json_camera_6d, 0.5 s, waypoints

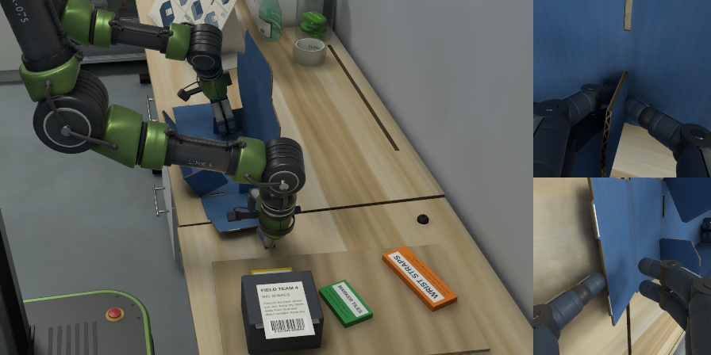R -13 79 1376, -23 12 97, -16 -98 9, 30, tips 0 -24 146, 12 23 147, -12 23 146. L -95 -116 1670, 24 86 46, -24 -41 88, 0, tips 0 8 141, 12 -6 143, -12 -6 145. Base. Camera 922, 3 -80 -60
{"right": {"position": [-0.013, 0.079, 1.376], "rotation": [-0.960, 0.139, -0.244, -0.164, -0.983, 0.087], "gripper": 0.030, "thumb": [0.000, -0.024, 0.146], "index": [0.012, 0.023, 0.147], "middle": [-0.012, 0.023, 0.146]}, "left": {"position": [-0.095, -0.116, 1.670], "rotation": [-0.941, 0.322, -0.106, -0.238, -0.406, 0.882], "gripper": 0.000, "thumb": [0.000, 0.008, 0.141], "index": [0.012, -0.006, 0.143], "middle": [-0.012, -0.006, 0.145]}, "base": [0.000, 0.000, 0.000]}

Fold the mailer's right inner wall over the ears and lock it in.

{"right": {"position": [-0.026, -0.011, 1.375], "rotation": [-0.960, 0.140, -0.242, -0.175, -0.976, 0.132], "gripper": 0.030, "thumb": [0.000, -0.024, 0.146], "index": [0.012, 0.023, 0.147], "middle": [-0.012, 0.023, 0.146]}, "left": {"position": [-0.097, -0.106, 1.676], "rotation": [-0.942, 0.319, -0.106, -0.237, -0.408, 0.881], "gripper": 0.000, "thumb": [0.000, -0.012, 0.131], "index": [0.012, 0.012, 0.136], "middle": [-0.012, 0.013, 0.135]}, "base": [0.000, 0.000, 0.000]}
